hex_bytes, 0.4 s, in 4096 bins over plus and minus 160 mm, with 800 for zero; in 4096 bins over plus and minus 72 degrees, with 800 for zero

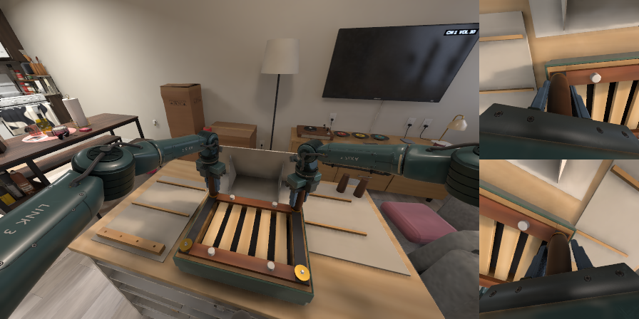R 217 437 430, 0 100 0, 91 0 42, 45. L -110 435 507, 1 100 1, 85 0 -53, 35. Base. Camera 582, 0 52 86, 100 0 0

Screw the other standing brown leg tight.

8028007FE7FD8002AF979800800800800800800FFF800800800
